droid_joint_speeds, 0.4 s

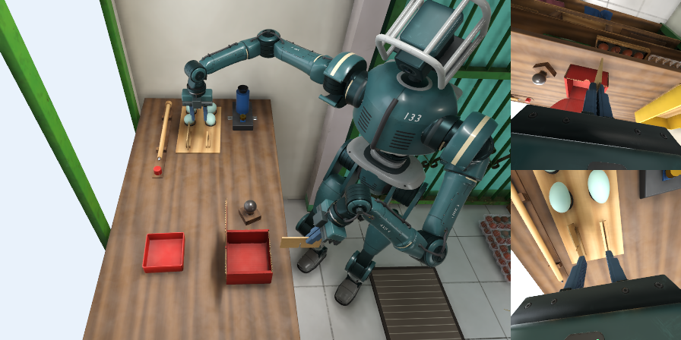R joints 88 93 -95 80 91 -83 -59, 340 -626 958, -1 0 -100, -72 69 0, 36. L joints 46 13 -38 107 43 -105 10, 485 34 994, 29 -30 -91, 70 72 -1, 2. Torso joints 429. Base. Camera 1012 258 1878, -51 -43 -74, -69 72 5

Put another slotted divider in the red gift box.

[-0.02, -0.08, -0.01, -0.14, 0.02, 0.03, -0.06, 0.67, 0.00, 0.00, 0.00, -0.01, 0.00, 0.00, 0.00, 1.00, 0.000, 0.000, 0.000, 0.000]
